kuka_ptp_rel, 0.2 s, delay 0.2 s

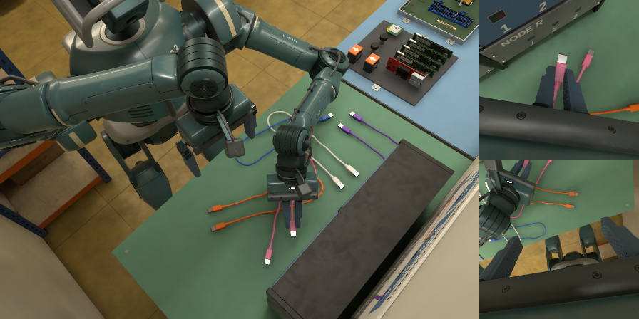R joints 141 8 -109 72 -40 98 -122, 416 -10 1230, 0 0 -100, 0 -100 0, 110. L joints 63 37 -63 109 56 -75 28, 520 73 940, 46 -34 -82, -60 -80 0, 13. Torso joints 370. Base. Camera 737 -155 1807, -43 23 -87, 60 79 -9

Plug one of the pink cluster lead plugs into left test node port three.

L: PTP_REL {A1 -1.42, A2 2.90, A3 0.92, A4 4.02, A5 -3.00, A6 -3.37, A7 7.69}
L: GRIP(0.5)
